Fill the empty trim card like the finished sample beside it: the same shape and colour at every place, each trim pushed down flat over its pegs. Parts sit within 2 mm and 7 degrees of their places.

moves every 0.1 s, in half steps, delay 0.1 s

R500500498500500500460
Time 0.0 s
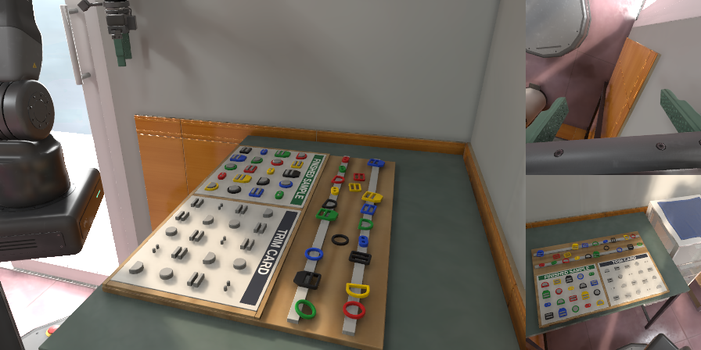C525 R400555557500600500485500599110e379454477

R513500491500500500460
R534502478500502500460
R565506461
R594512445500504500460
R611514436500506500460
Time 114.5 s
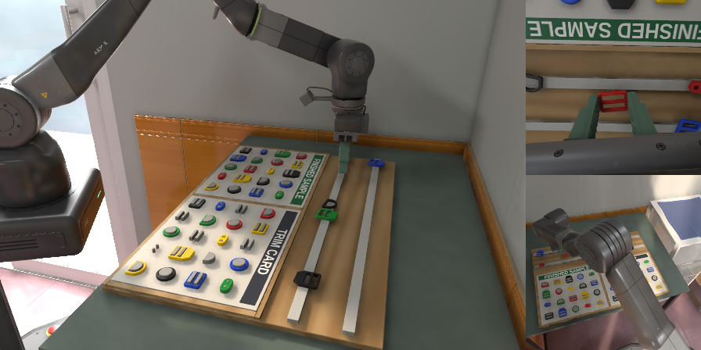C525 R540598458500600500520500598033e460491461

R401498431500504502500
R401500431500504500500
R401498431500504500500
R401498433500504502500
R403498433498504502500
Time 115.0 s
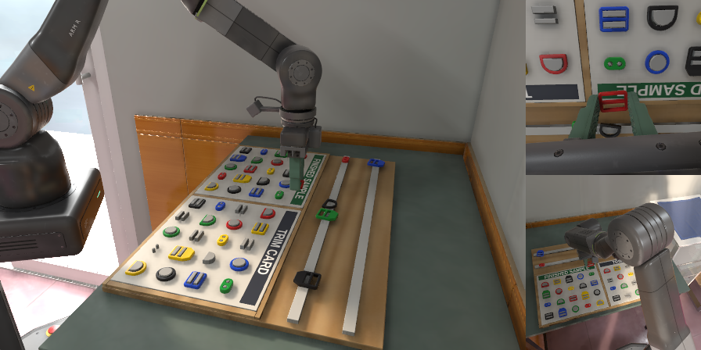C525 R513597439501600500524500597033e446475451

R403500431498504500500
R401500431500504500500
R401498431500504502500
R403500433498504502500
R404506435498504502500
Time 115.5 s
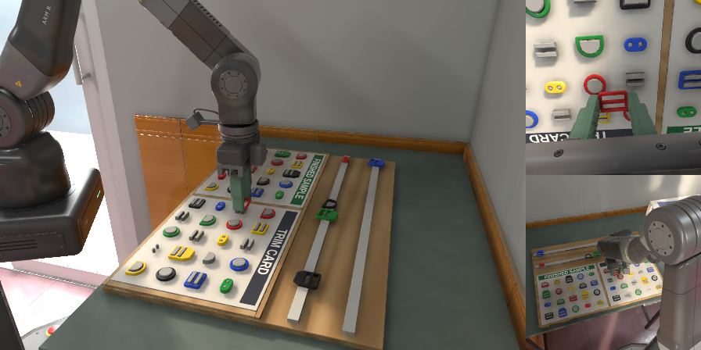C525 R486597420500600500528500596033e433466441

R422516446500504500500
R445522462
R471514482
hold
R498500502
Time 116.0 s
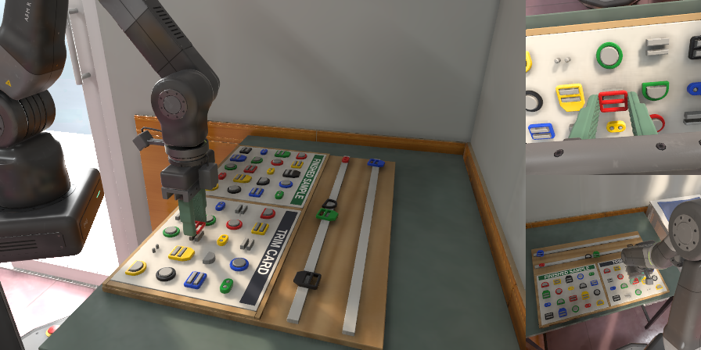C525 R468601407500600500530500595033e428463434

hold
hold
R500506500
R500512500
R500514500
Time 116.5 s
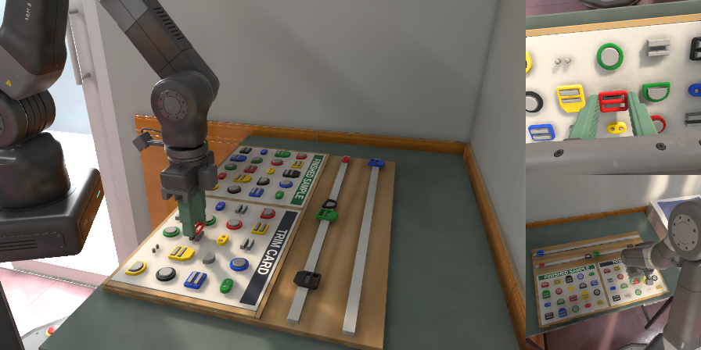C525 R468602407500600500530500595033e429464434

R498514502
R498514502
R498512500
R498508500
hold
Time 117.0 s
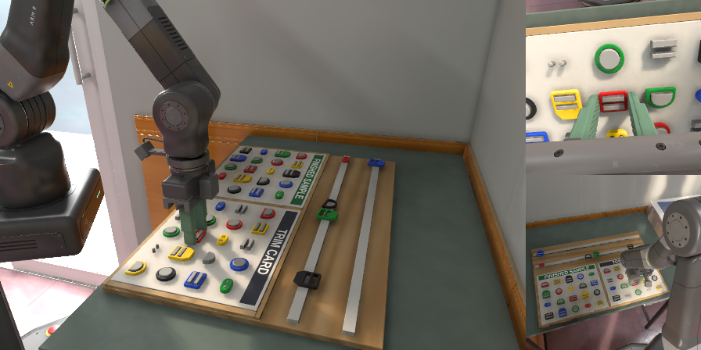C525 R468606407500600500530500595033e432466433

hold
R498502502500500500510
R498500502500500500509
R498498500
hold
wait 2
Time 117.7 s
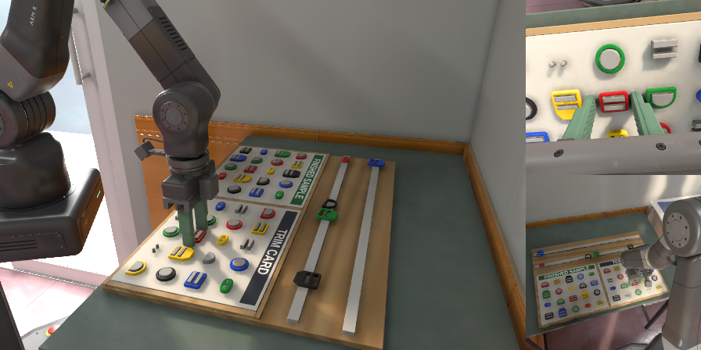C525 R468606407500600500530500595042e432466433

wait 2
R500486502
R502472504500500500496
R513462517
R532460534500502500500
R554470556
R573484575500502500500
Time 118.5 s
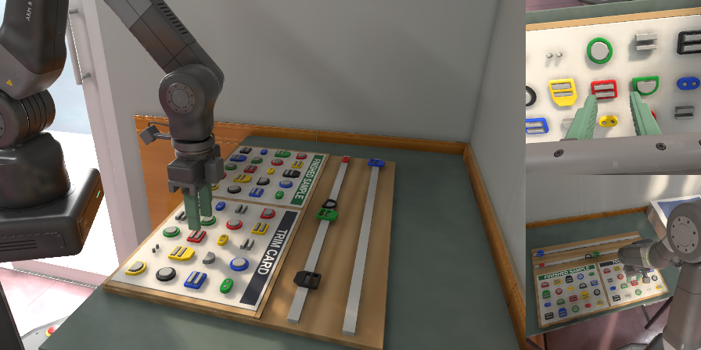C525 R473598412500600500531500595038e428463439

R580494584
R580498584500502500500
R580500582
R582498582502502498500
R580498582502502498500
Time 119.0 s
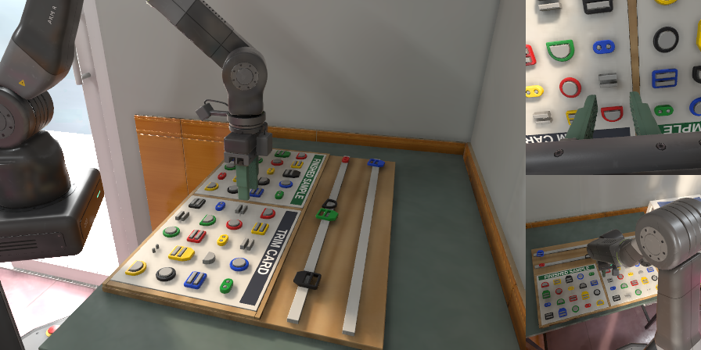C525 R493597432499600499532501595038e436467448

R580498582
R580500582500502498500
R580500582
R580498582502502500500
R580498582502502500500
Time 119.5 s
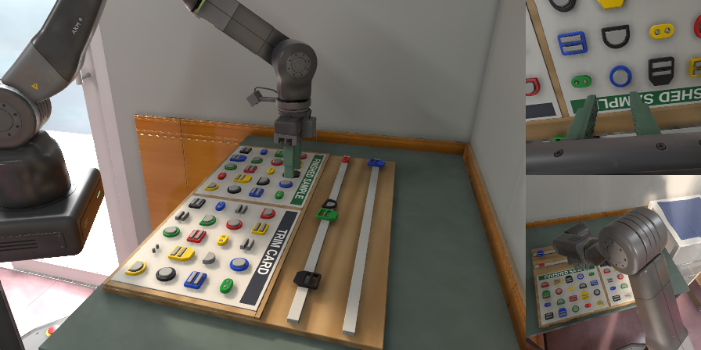C525 R516597455500600499534501594038e447477460

R580500582500502498500
R578500582500502498500
R578500582
R579504578502502500500
R564512563
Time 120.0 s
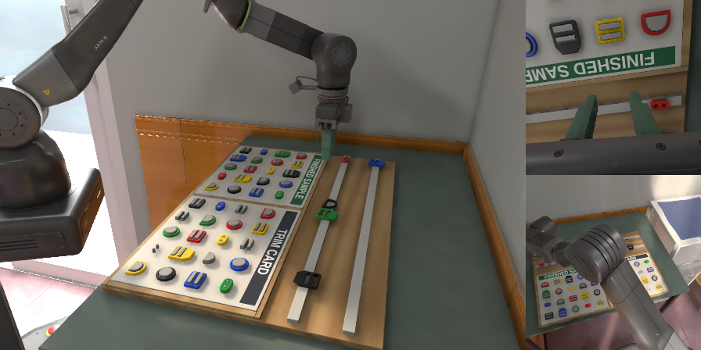C525 R539597478500600500536501593038e459492472

R543516545500502498500
R521508522
R506502506
hold
hold
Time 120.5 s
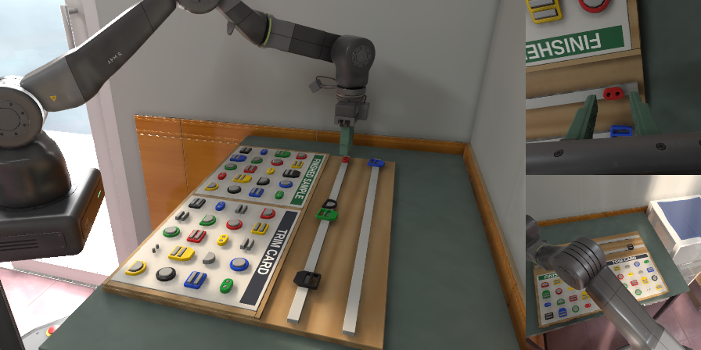C525 R550600489500600500537501593038e465504477

R498514498
R500528498
R500528498500498500500
R498518500
hold
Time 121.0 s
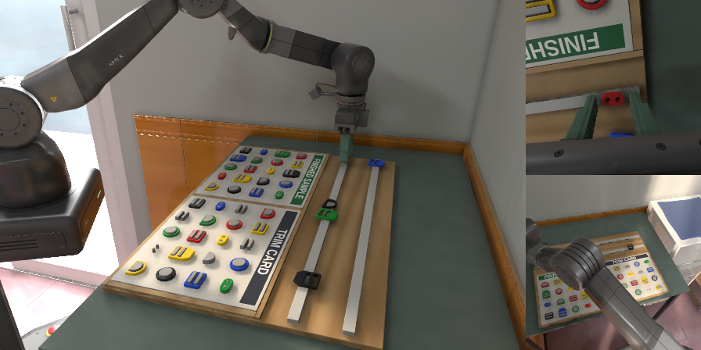C525 R550604489500600500537500593038e467506478

R498500500
hold
R498498498500500500481
hold
hold
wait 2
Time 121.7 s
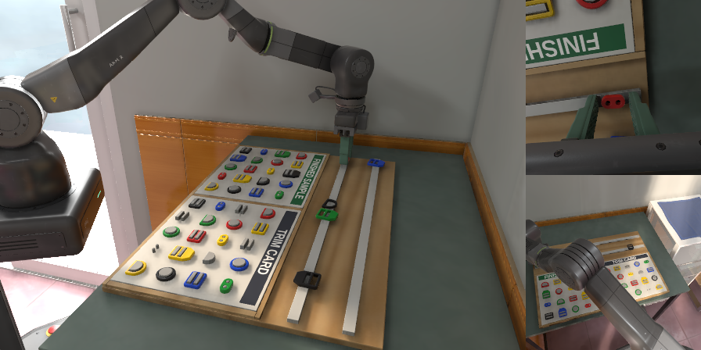C525 R550605489500600500536500593027e467507478

hold
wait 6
R498486498
R494474496
R481466483
R462464467
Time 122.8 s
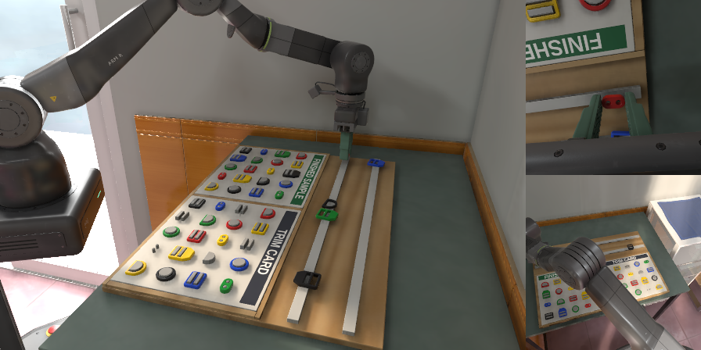C525 R549602488500600500536500593027e466505477

R440472444
R419484424500498500500
R410492415
R408496415
R410498417500498502500
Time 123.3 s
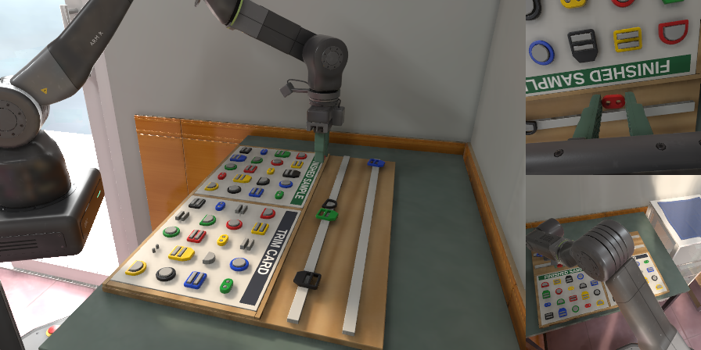C525 R530597470500600500535500594027e455486468

R410498417
R410500417500498500500
R410500417
R410498417498498502500
R410498419498498502500
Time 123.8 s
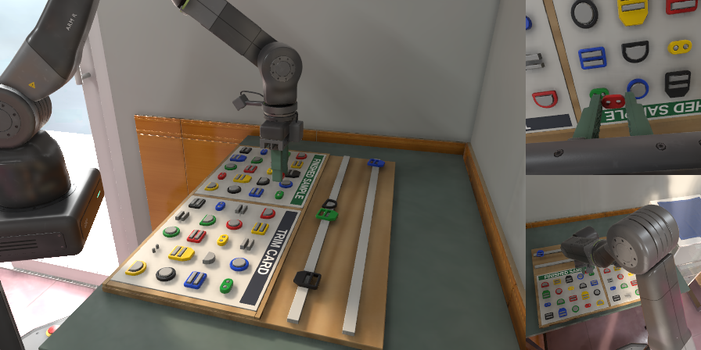C525 R505597447500600500534499594027e442472456

R412498419
R412498417500498500500
R410500417
R410500417
R410498417498498502500
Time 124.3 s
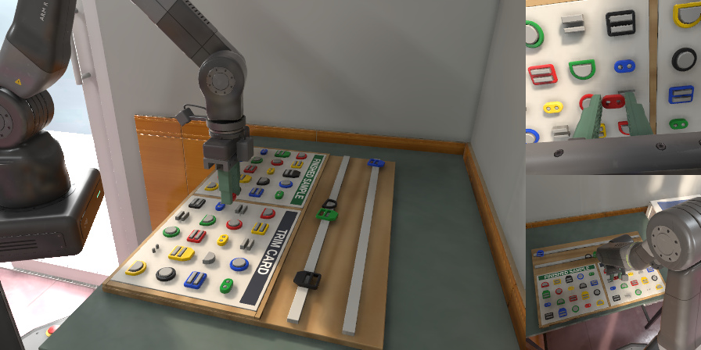C525 R480597424500600501532499595027e431464445

R410498419
R410502419498498500500
R413506422
R431516435500498502500
R451522454
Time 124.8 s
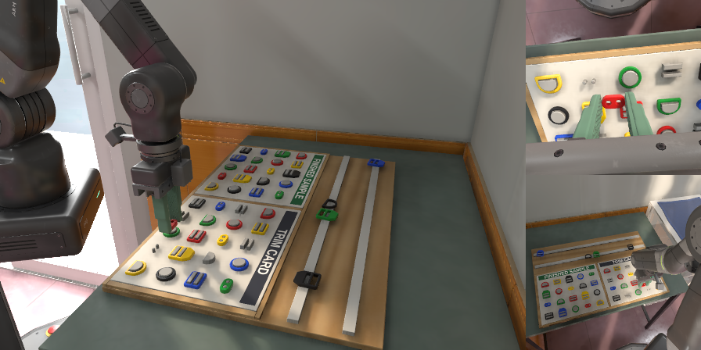C525 R456598402500600500531500595027e420460433

R476516476
R492504493498500500500
hold
hold
hold
